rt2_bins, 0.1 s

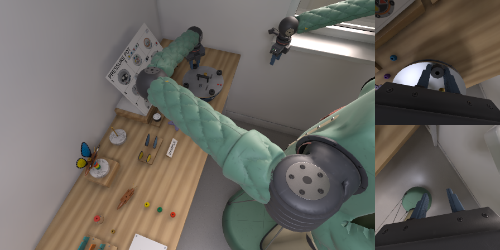R 587 -445 177, 0 1 -100, 13 -99 -1, 45. L 883 -112 122, 0 0 -100, -20 -98 0, 30. Base. Camera 126 475 1073, 42 -28 -86, -61 -79 -4

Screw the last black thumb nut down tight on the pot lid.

0 128 128 128 128 128 128 150 128 128 128 128 128 86 207 128 128 128
